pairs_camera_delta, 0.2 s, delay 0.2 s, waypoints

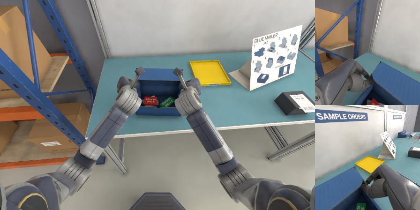R 122 -96 670, -33 -12 94, 85 -47 24, 0, tips 21 41 124, 16 53 126, 7 45 63, -10 43 56, -22 42 51. L -105 -101 674, 37 -10 92, 81 51 -27, 0, tips 20 -43 124, 16 -55 125, 7 -45 63, -10 -43 56, -22 -42 51. Base. Head 0 52. Camera 1536, 0 -62 -79

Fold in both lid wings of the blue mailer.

R: position x=-5 y=+47 z=+17 rotation rx=+11.0 ry=-0.9 rz=-1.1 thumb thumb_x=+0 thumb_y=+32 thumb_z=-17 index index_x=+8 index_y=-35 index_z=-20 middle middle_x=+0 middle_y=+0 middle_z=+0 ring ring_x=+0 ring_y=+0 ring_z=+0 little little_x=+0 little_y=+0 little_z=+0 | L: position x=+3 y=+47 z=+17 rotation rx=+11.0 ry=+1.4 rz=+0.6 thumb thumb_x=+2 thumb_y=-33 thumb_z=-18 index index_x=+7 index_y=+34 index_z=-20 middle middle_x=+0 middle_y=+0 middle_z=+1 ring ring_x=+0 ring_y=+0 ring_z=+0 little little_x=+1 little_y=+1 little_z=+1 | base forward=+0 left=+0 turn_left=+0.0
